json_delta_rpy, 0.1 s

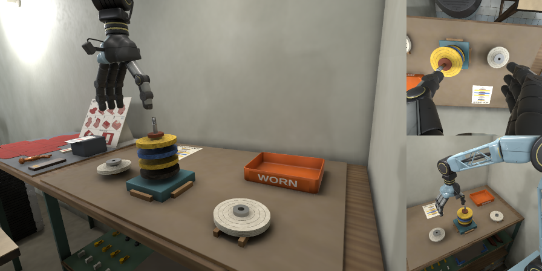R 632 208 253, 0 1 -100, 1 100 1, 138, tips 0 -82 176, 30 79 178, 0 79 178, -30 79 179. Base. Camera 230 -311 278, 81 54 -22, 54 -84 -7

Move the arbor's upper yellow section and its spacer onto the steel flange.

{"arm": {"position": {"x": -1.2, "y": -21.9, "z": -4.0}}}
